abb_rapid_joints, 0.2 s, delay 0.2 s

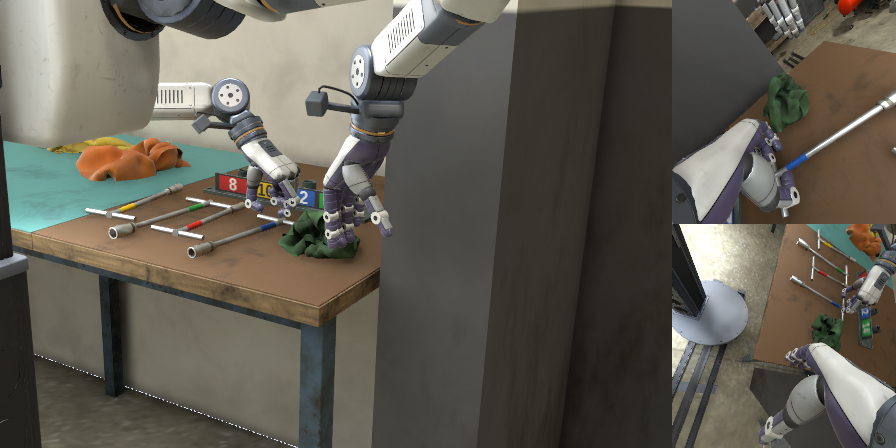R joints -14 102 -16 139 78 -47 -18, 286 -328 102, -13 -37 -92, 35 85 -39, 96, tips 15 -12 123, 21 106 124, 4 106 125, -13 107 122, -28 104 102. L joints 50 19 -67 81 78 -63 -46, 507 -33 22, 0 -1 -100, 6 100 -1, 20, tips 17 -23 106, 17 -71 107, 6 -44 74, -10 -40 66, -22 -39 60. Torso joints 724. Camera -650 -815 439, 83 47 -29, 50 -87 3
T_ROB_R: MoveAbsJ [-14.5,102.4,-16.3,138.5,77.6,-46.7,-17.7], vmax, fine, tool0;
T_ROB_R: g_MoveTo 96.0;
T_ROB_R: Set_thumb [14.9,-12.1,123.0];
T_ROB_R: Set_index [21.1,105.7,124.2];
T_ROB_R: Set_middle [4.0,106.3,125.3];
T_ROB_R: Set_ring [-12.5,106.7,121.6];
T_ROB_R: Set_little [-28.1,104.4,102.2];
T_ROB_L: MoveAbsJ [50.4,19.4,-66.6,81.5,78.3,-63.4,-45.6], vmax, fine, tool0;
T_ROB_L: g_MoveTo 19.8;
T_ROB_L: Set_thumb [17.1,-22.8,105.9];
T_ROB_L: Set_index [16.7,-71.4,107.4];
T_ROB_L: Set_middle [6.1,-43.6,73.9];
T_ROB_L: Set_ring [-9.8,-40.1,66.1];
T_ROB_L: Set_little [-21.6,-39.2,59.7];
Set_torso [723.5];

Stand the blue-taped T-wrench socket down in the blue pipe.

T_ROB_R: Set_thumb [14.9,-12.0,123.1];
T_ROB_R: Set_ring [-12.6,106.7,121.6];
T_ROB_L: MoveAbsJ [49.3,18.4,-67.3,78.6,77.5,-62.2,-47.6], vmax, fine, tool0;
T_ROB_L: g_MoveTo 11.3;
T_ROB_L: Set_thumb [17.1,-26.8,105.9];
T_ROB_L: Set_index [17.1,-62.9,107.6];
T_ROB_L: Set_middle [6.2,-43.7,74.0];
T_ROB_L: Set_ring [-9.9,-40.1,66.1];
T_ROB_L: Set_little [-21.4,-39.2,59.8];
